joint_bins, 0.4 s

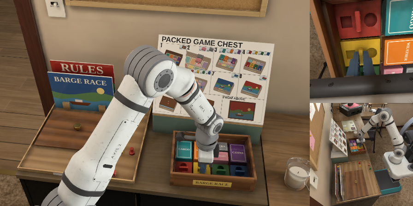R joints 42 35 113 1 32 -136, 423 -326 40, 0 1 -100, 100 6 0, 7. Torso joints 438. Base. Camera -395 -282 1007, 76 12 -64, 15 -99 0

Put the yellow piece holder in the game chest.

128 129 128 128 127 128 39 128 128 128 128
